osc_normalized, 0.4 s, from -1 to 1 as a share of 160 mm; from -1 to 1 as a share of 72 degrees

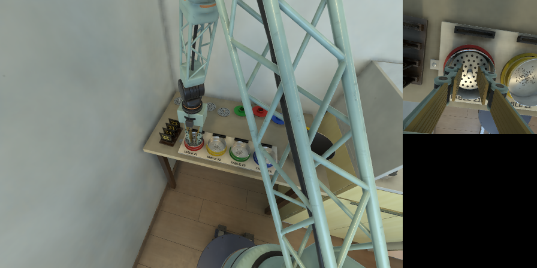R 548 405 47, 0 0 -100, 0 -100 0, 32. Base. Camera 53 230 758, 60 16 -79, 26 -97 0

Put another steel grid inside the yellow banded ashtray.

[0.038, 0.022, 0.196, 0.000, 0.000, 0.000, 0.64, 0.000, 0.000, 0.000]
